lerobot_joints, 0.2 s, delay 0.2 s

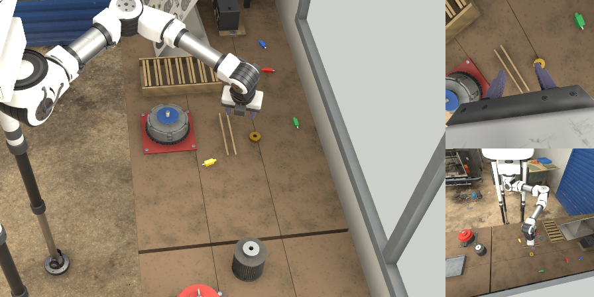R joints -59 97 100 92 101 87 -114, 786 197 902, 5 31 -95, 98 -19 -1, 60. Torso joints 661. Base. Camera 627 -1051 2274, 6 63 -78, 100 -2 6
{"j1.pos": -58.7, "j2.pos": 96.6, "j3.pos": 100.3, "j4.pos": 92.3, "j5.pos": 100.7, "j6.pos": 86.9, "j7.pos": -113.6, "grip.pos": 54, "t1.pos": 660.9, "forward.pos": 0.0, "left.pos": 0.0, "turn_left.pos": 0.0}

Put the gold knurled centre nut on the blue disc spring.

{"j1.pos": -53.2, "j2.pos": 88.3, "j3.pos": 96.2, "j4.pos": 73.0, "j5.pos": 91.6, "j6.pos": 84.3, "j7.pos": -111.8, "grip.pos": 54, "t1.pos": 660.9, "forward.pos": 0.0, "left.pos": 0.0, "turn_left.pos": 0.0}
